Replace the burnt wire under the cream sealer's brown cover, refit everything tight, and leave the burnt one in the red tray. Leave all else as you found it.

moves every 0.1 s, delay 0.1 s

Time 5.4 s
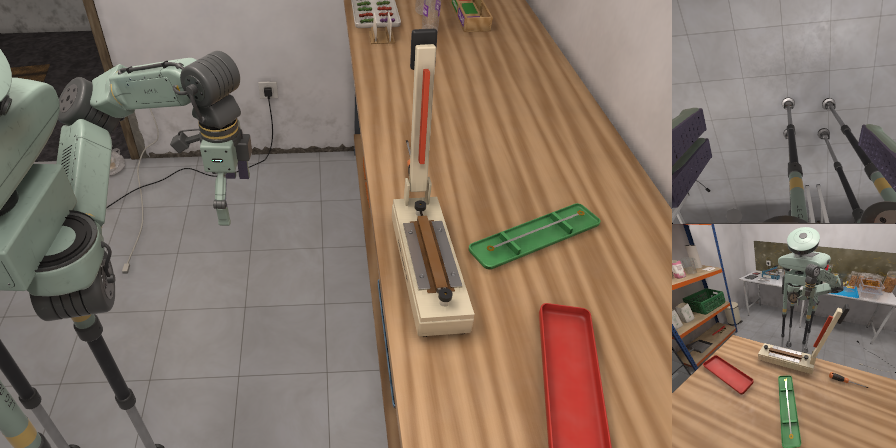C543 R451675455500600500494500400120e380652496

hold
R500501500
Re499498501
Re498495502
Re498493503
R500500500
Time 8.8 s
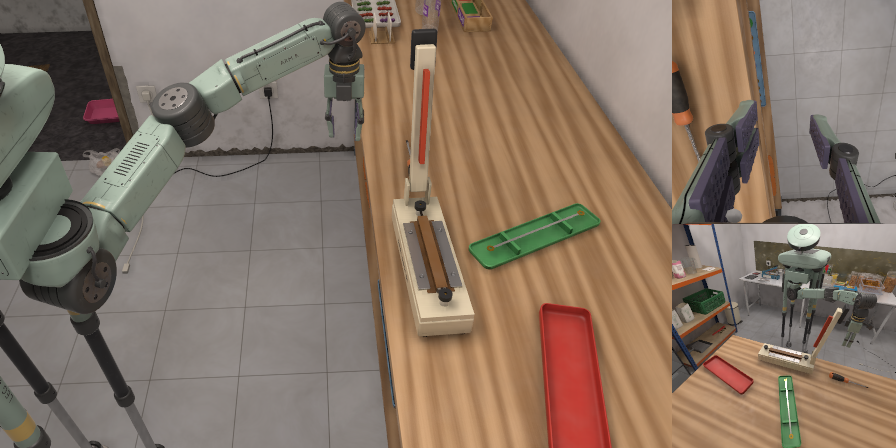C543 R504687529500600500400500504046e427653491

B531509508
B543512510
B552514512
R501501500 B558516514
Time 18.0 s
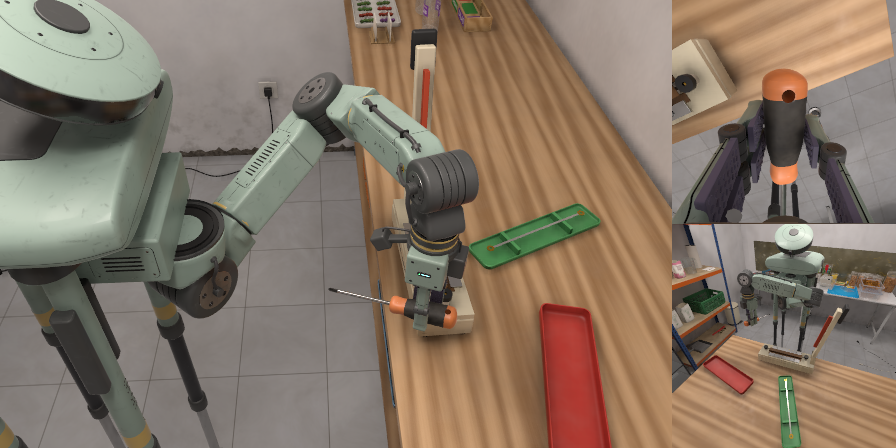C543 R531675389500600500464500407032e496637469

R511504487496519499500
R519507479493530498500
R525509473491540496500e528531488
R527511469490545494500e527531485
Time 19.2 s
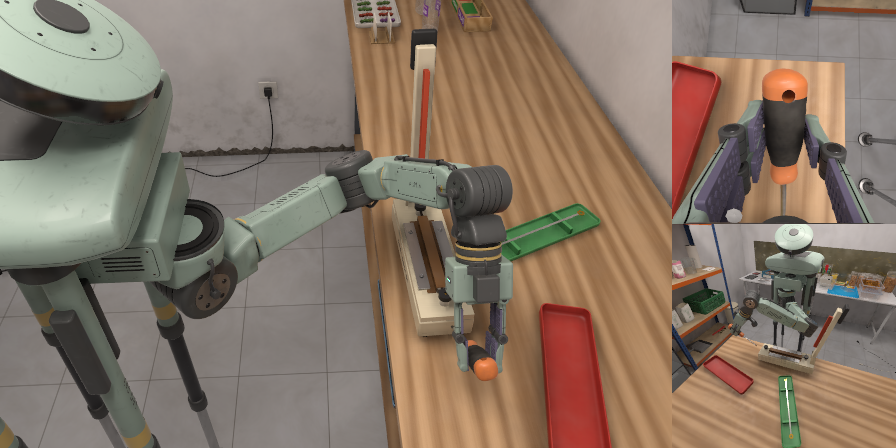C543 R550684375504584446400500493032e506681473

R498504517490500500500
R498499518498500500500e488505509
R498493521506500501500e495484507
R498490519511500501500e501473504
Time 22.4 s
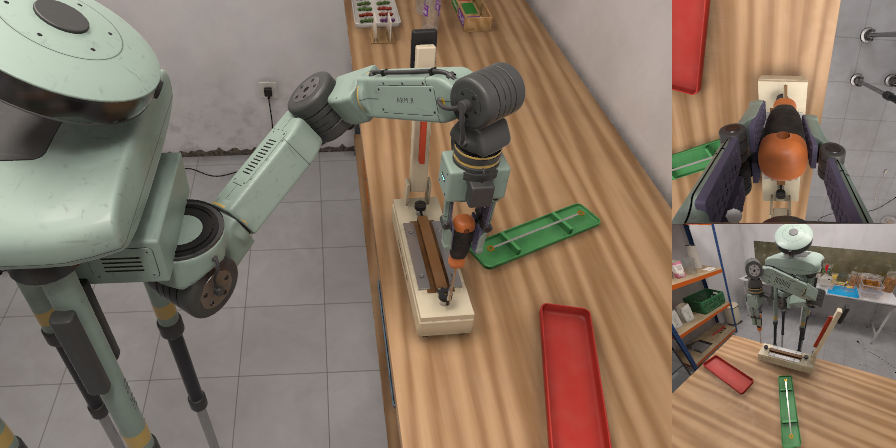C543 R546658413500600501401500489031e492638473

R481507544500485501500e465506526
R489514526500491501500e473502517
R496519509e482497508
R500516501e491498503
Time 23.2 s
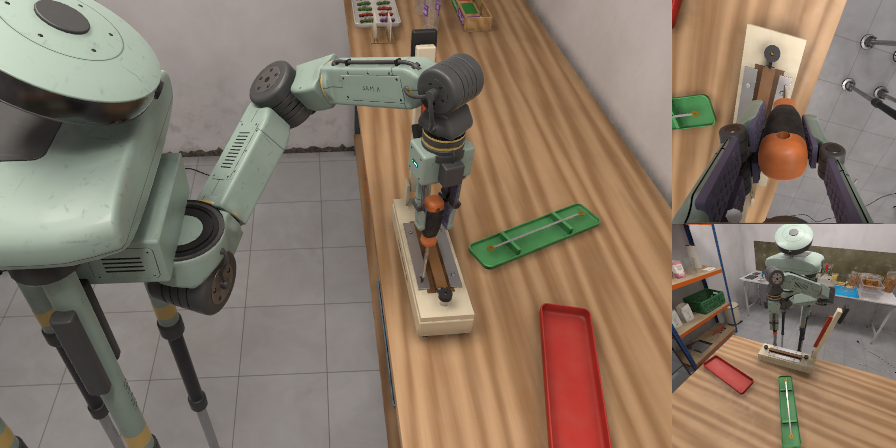C543 R539666430500600500405500469031e475639484

R500503500
hold
hold
R501496500500506500500
R501490500500514500500
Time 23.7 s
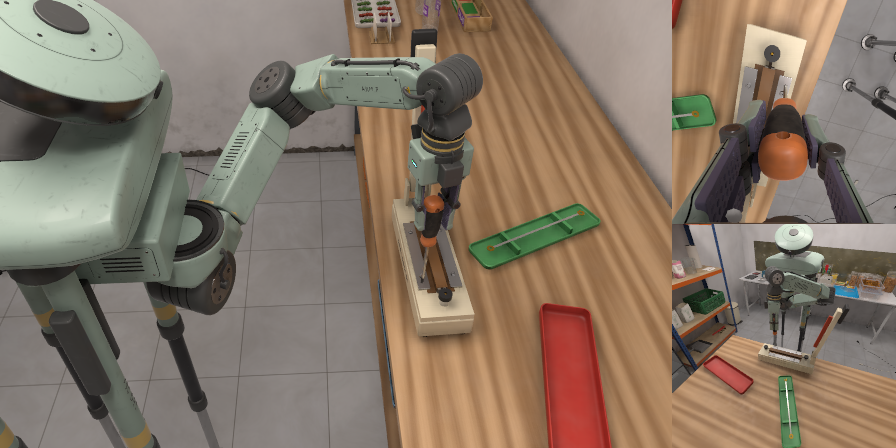C543 R538666430500600501405500469031e475639485

R500490501500531500500e503500499
R499496503500547500500e500500501
R499499503500554500500e499502502
R499500503500557500500e498500501
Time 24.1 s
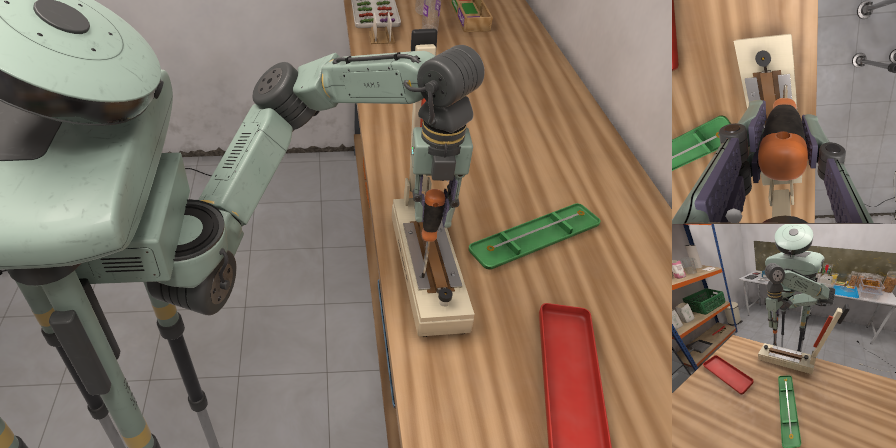C543 R538663431500600500403500525031e477640485

R499500503500555500500e496497500
R499499503500553500500e499501501
R500499502500543500500e502504501
R500500501500529500500e498498500
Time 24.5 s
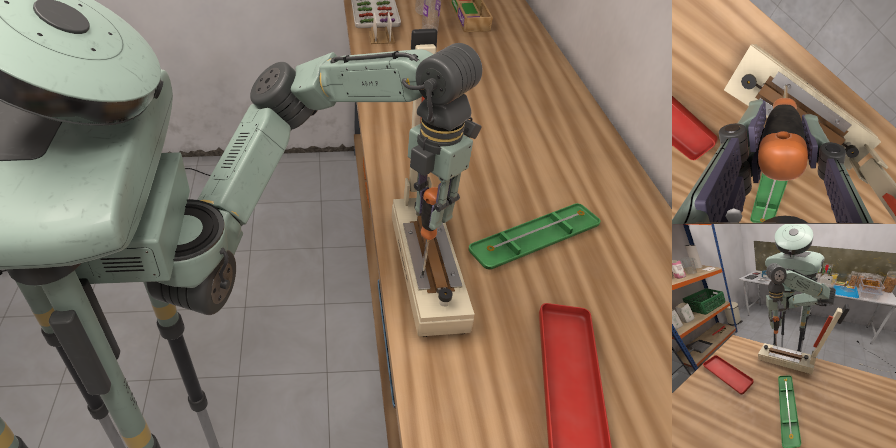C543 R538663432500600500444500583031e476640485

R500500500500515500500e495494499
R499499500500505500500
R500500500
hold
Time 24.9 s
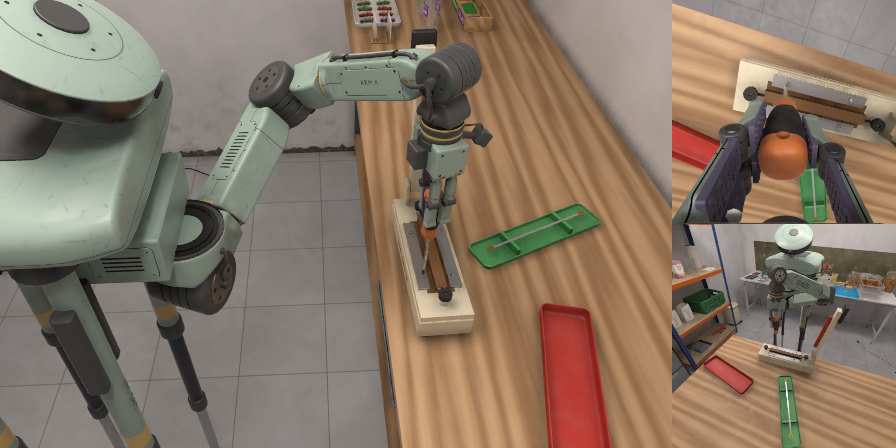C543 R538663433500600500469500595031e475639485

R500500500
hold
R500500502
R499502505
R499503505
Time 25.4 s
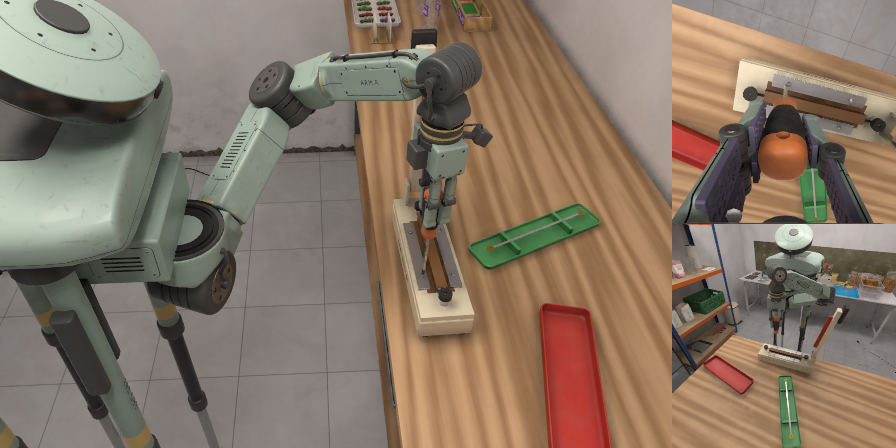C543 R538663433500600500469500595031e475640485

R499503503
R500504500
R500506500
R501506500500487500500e495495500
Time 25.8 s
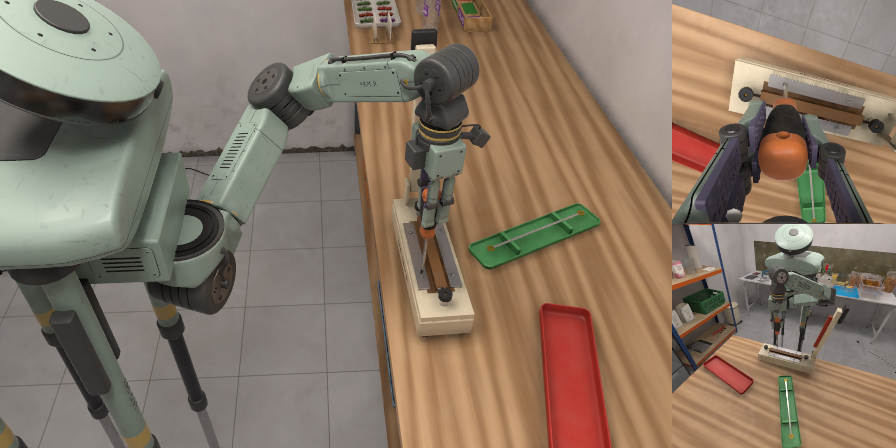C543 R538664434500600500469500595031e474641486

R501503500500465500500e488483496
R502503499500449500500
R502503499500444501500
R502502500500443501500e495490496
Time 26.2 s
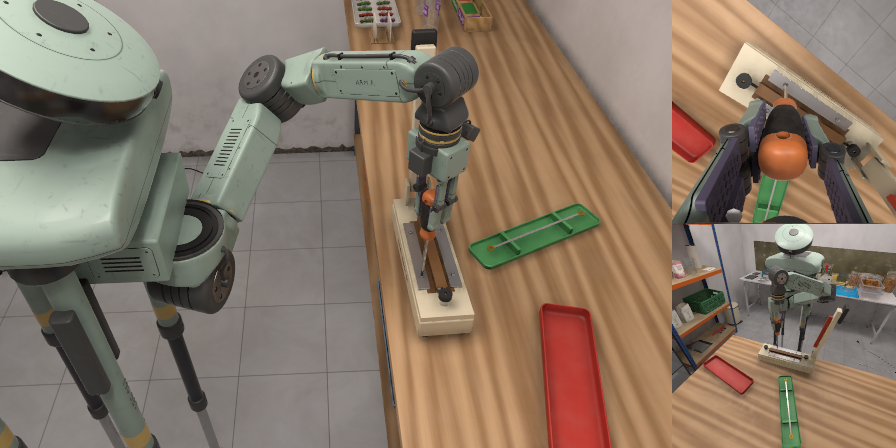C543 R538665434500600500430500572031e470636485

R502502501500443500500e499498500
R502502501500443500500e501502501
R502502501500444500500e500501501
R501501501500443500500e497498500
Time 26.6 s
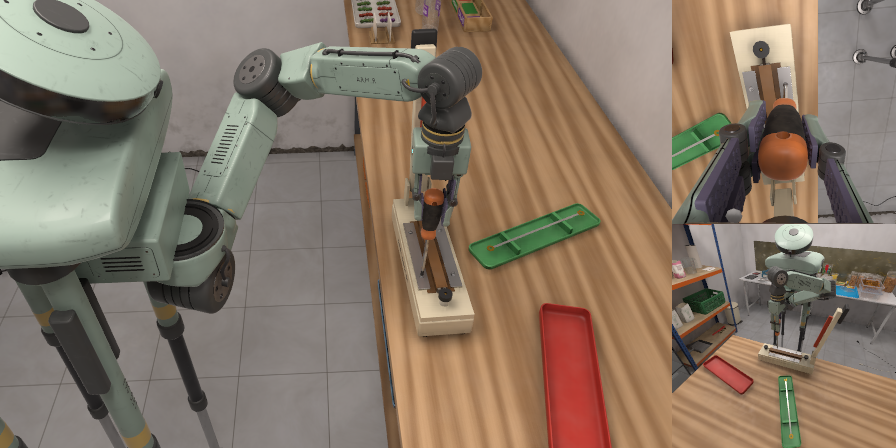C543 R539665434500600500400500494031e469633484

R501501502500442499500e498500501
R501501502500443499500e501506503
R501501502500444499500e500504502
R500501502500443499500e496499501
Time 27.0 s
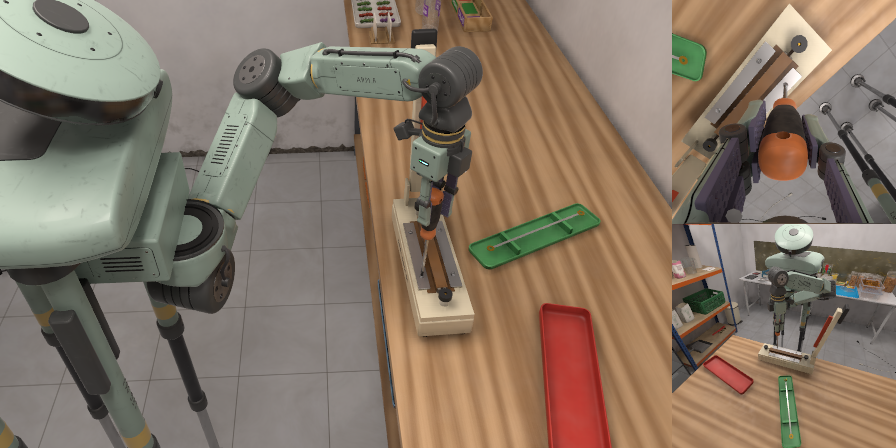C543 R539665435499600500439500421031e469633484

R500501502500443499500e497500502
R500501502500443499500e500505503
R500501501500443499500e499503502
R499501501500443499500e496498500
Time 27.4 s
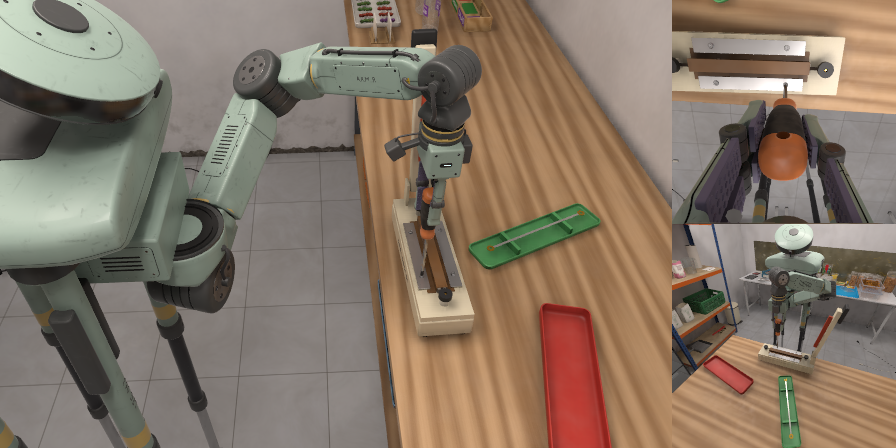C543 R539665436499600500520500402031e469634484

R499501501501443499500e497500501
R499501500501443499500e500504502
R499501500501444499500e499501501
R499501500501444499500e497498500
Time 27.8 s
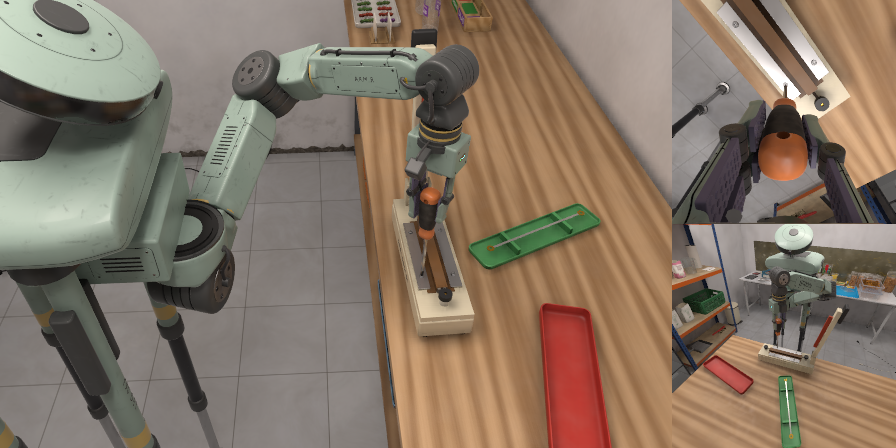C543 R538665436499600500587500451031e468634485

R499501500501443500500e498499501
R500501500501456500500
R500501500501479500500
hold
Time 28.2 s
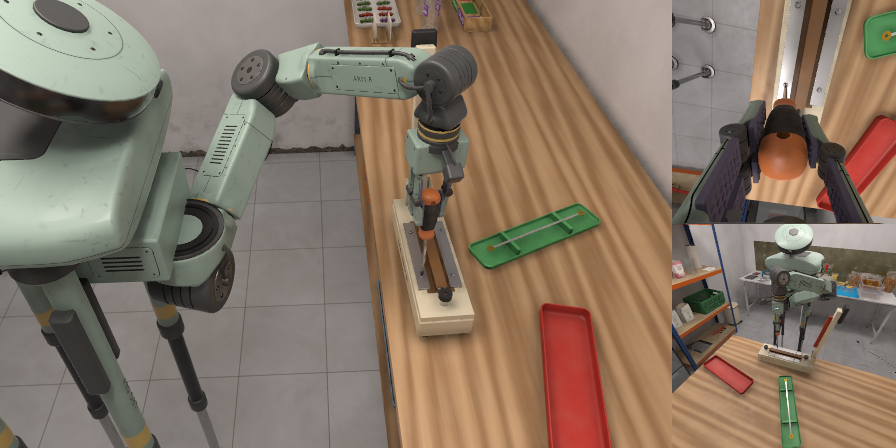C543 R538665436499600499596501527031e468633485

hold
R500497500
R500494501501504499500
R500494501501524499500
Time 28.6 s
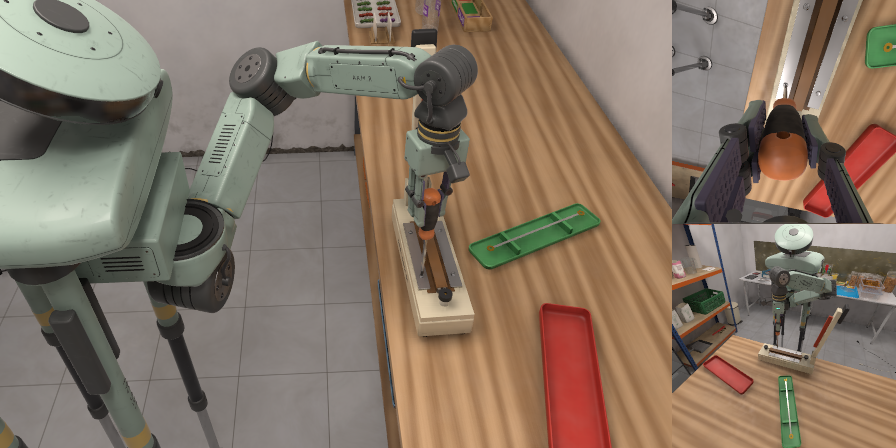C543 R538665435499600499595501531031e467633484

R501497501500545500500
R502499501500554501500e519524505
R502500501500556501500e511513502
R502500500500556500500e502500499
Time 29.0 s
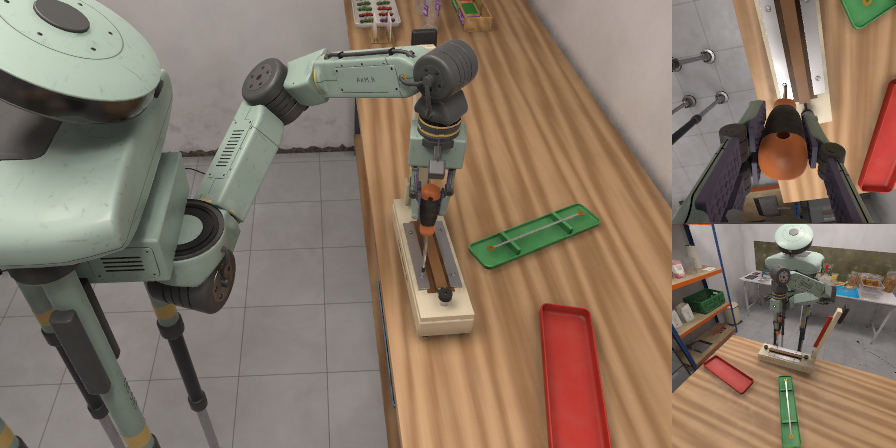C543 R538663436500600500597500475031e473640486

R502499500500556500500e501499499
R502500500500556500500e502501500
R502500499500557500500e501499499
R501500498500556500500e500498499
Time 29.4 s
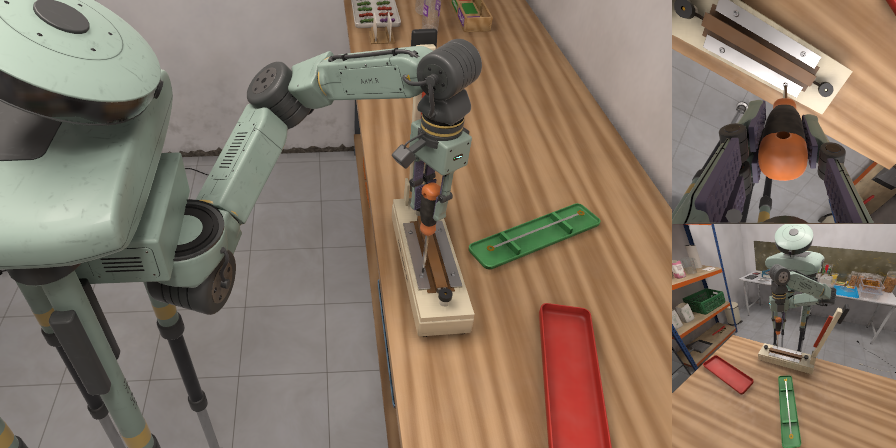C543 R539663436500600500545500411031e474641486

R501500498500556499500e502502500
R501500498500557499500e502502500
R500500499500556500500e502501499
R500499498500556500500e502500499
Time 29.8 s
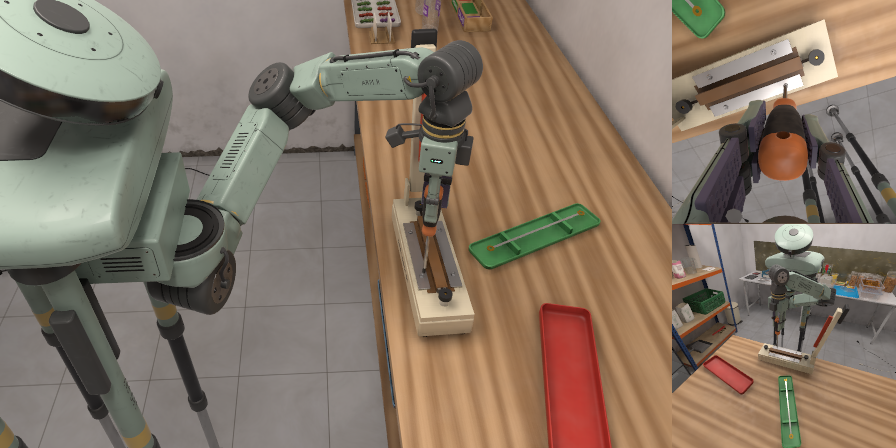C543 R539663435500600500462500407031e475641486

R500499498500557500500e500498499
R499500498501556500500e500498499
R499500499501556500500e501501500
R499500499500557500500e499499500
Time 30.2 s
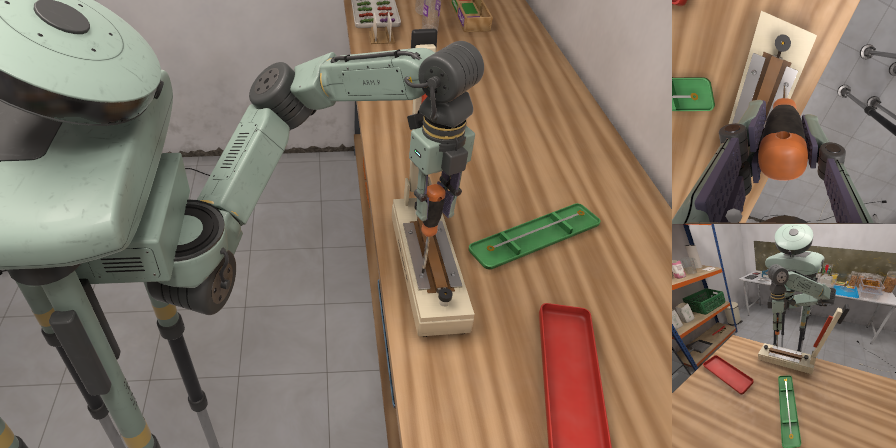C543 R539663435500600500405500467031e475640485

R498500499500557500500e497497500
R498500499500556500500e499501501
R498499499500557500500e500501501
R498500500500556500500e498499501
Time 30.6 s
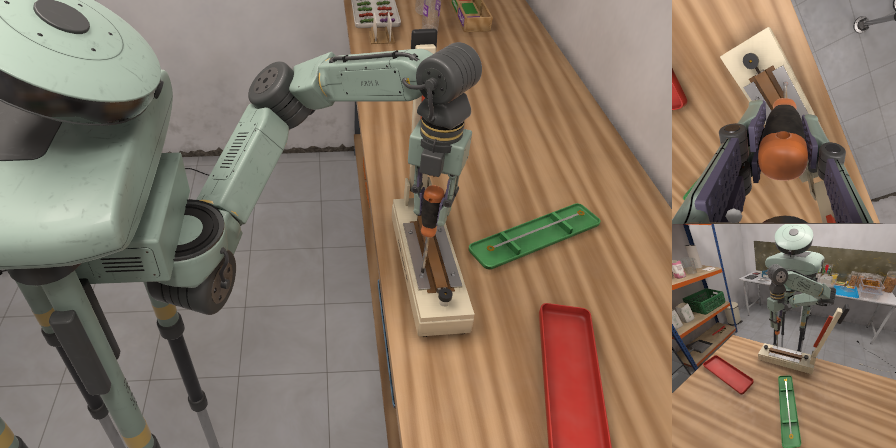C543 R539663434500600500414500551031e475640485

R498500501500552500500e500503501
R499504501500533500500
R500508500500508500500
R501506499500478500500e493492500
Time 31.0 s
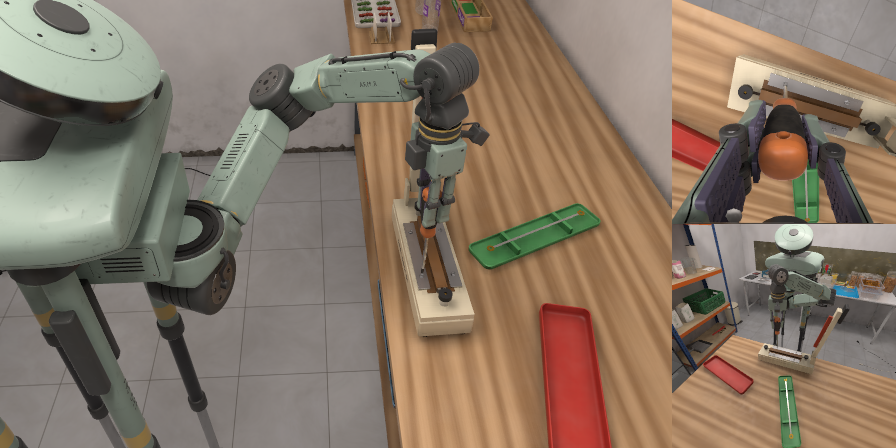C543 R538665434500600500468500595031e475643486

R501502500500455500500e487480496
R502501500500445500500
R502501500500444500500
R502501500500444500500e493488495
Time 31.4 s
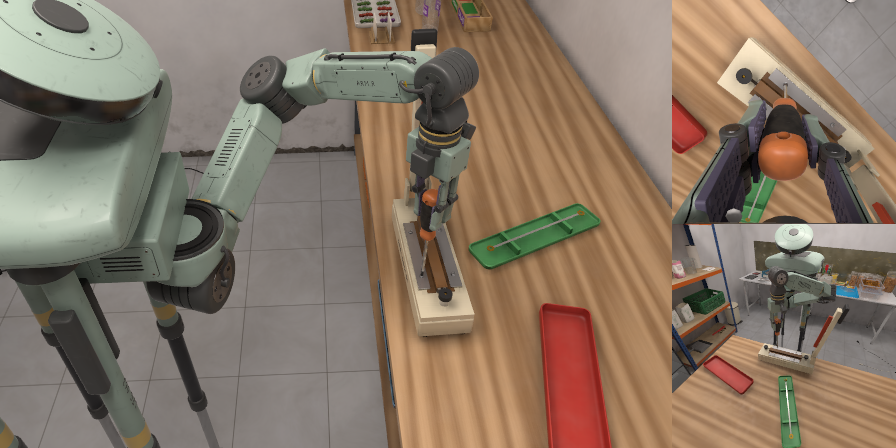C543 R538665434500600500423500563031e471636485

R502501501500444500500e499498499
R502501501499444500500e500500500
R502501501500444500500e500501501
R501501501500443499500e500503502
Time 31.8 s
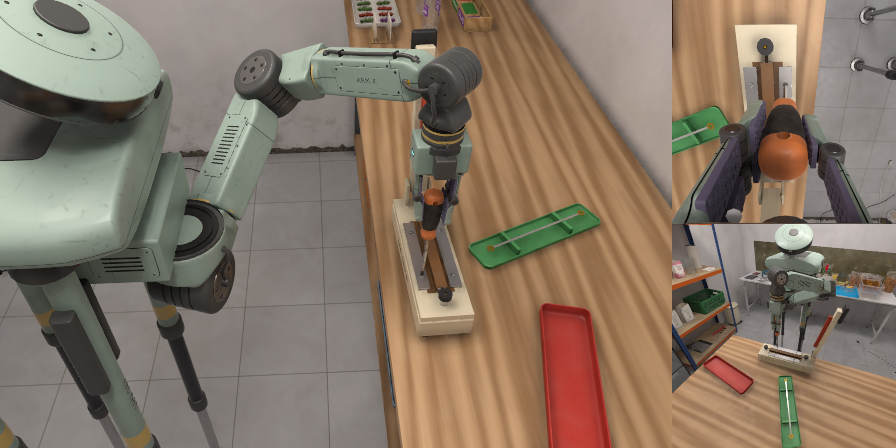C543 R539665435500600500401500484031e469633484

R501501502500443499500e498501502
R501501502500443499500e497499501
R501501502500443499500e498502502
R500501502500444499500e500506503
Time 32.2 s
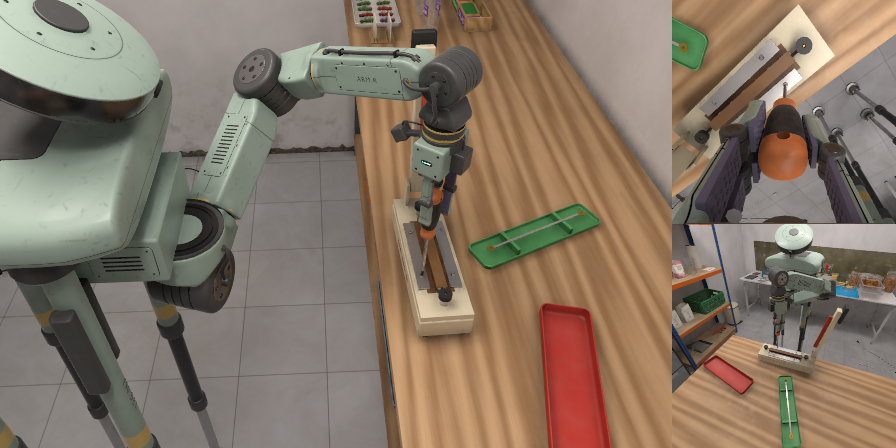C543 R539665435499600500449500414031e469633484

R500501502500444499500e498503502
R500501502500443499500e496499501
R500501502500443499500e498501502
R499501501501443499500e500505503
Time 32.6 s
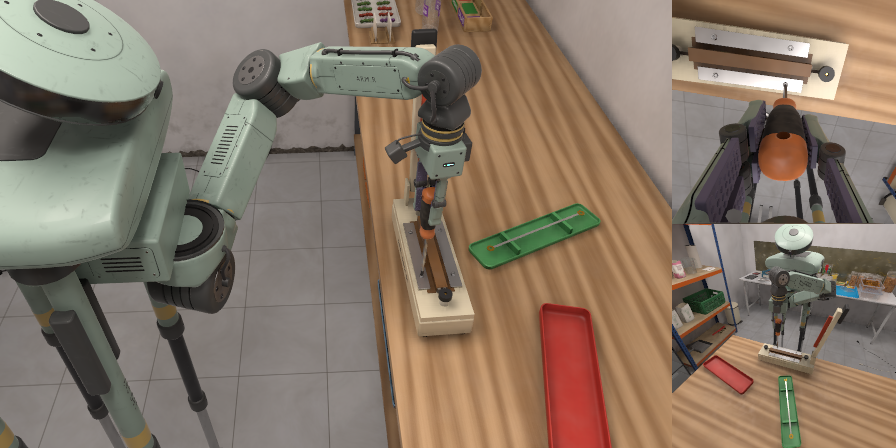C543 R539665436499600500531500405031e468633484

R499501500501443499500e499503502
R499501500501444499500e497498500
R499501500501444499500e498500501
R499501500501444500500e498499500
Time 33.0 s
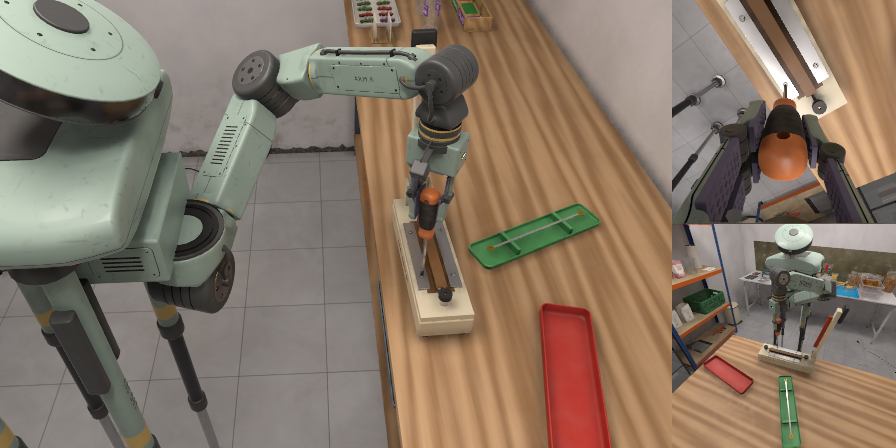C543 R538665436500600499592500461031e468634485

R499501500501447500500e497497499
R500497500501466500500
R500494500501493500500
R500494501501522500500
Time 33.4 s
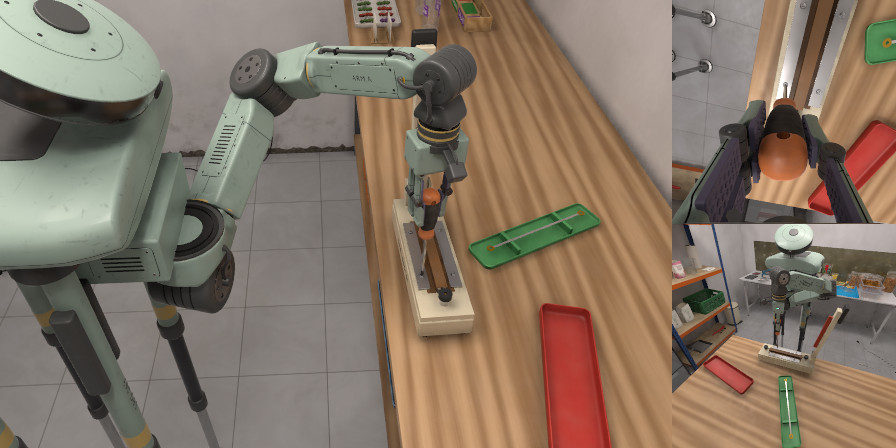C543 R538665435500600499595501530031e467633484

R501496501500545500500
R502499501500555500500e518524506
R502500501500557500500e510513503
R502500500500557500500e504504501
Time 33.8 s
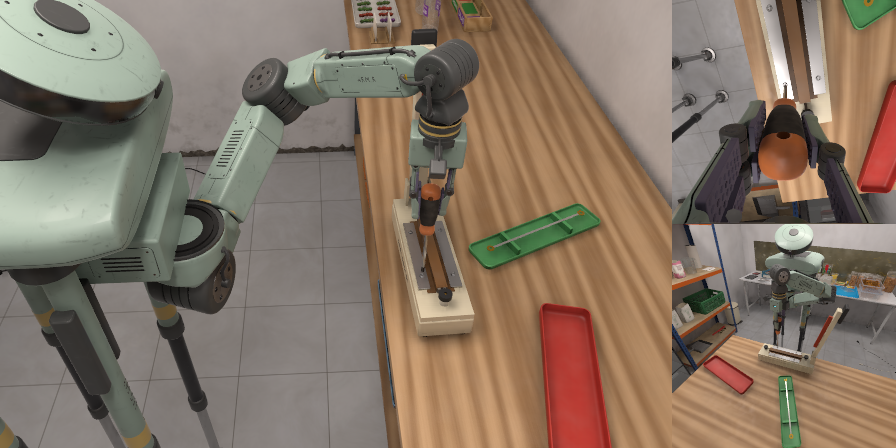C543 R538663436500600500597500476031e473640486

R502499500500557500500e500498499
R502500500500556500500e500498499
R501500499500555500500e502502500
R501500499500555500500e501500499
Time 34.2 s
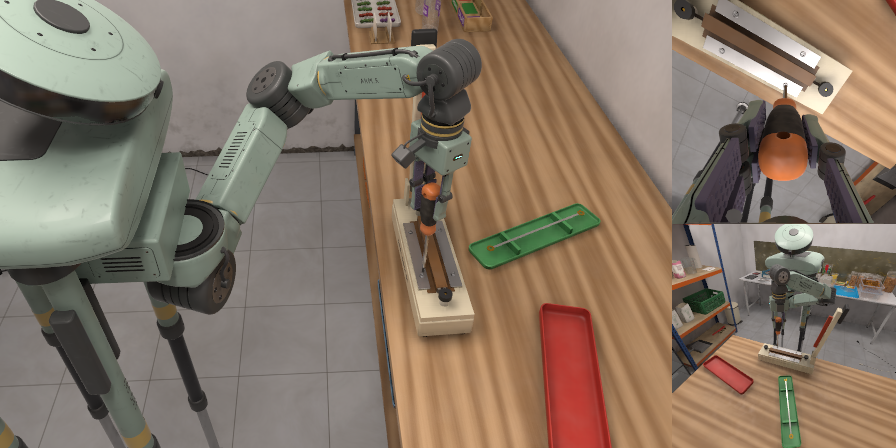C543 R539663436500600500545500410031e474640486

R501500499500557500500e500497498
R501499498500556500500e501499499
R501500498500556499500e502501500
R500500498500557499500e502502500
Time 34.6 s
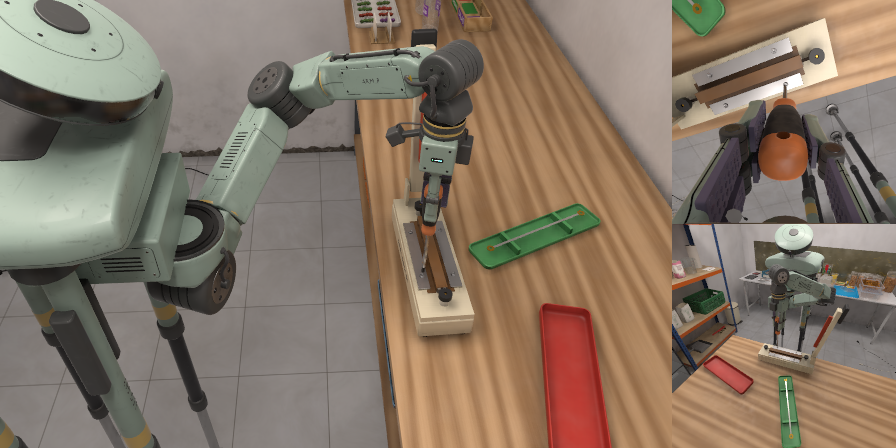C543 R539663435500600500463500407031e475640485

R499500498500557500500e503502500
R499500498501556500500e501499499
R499500498500555500500e499497499
R499499499500556500500e500500500
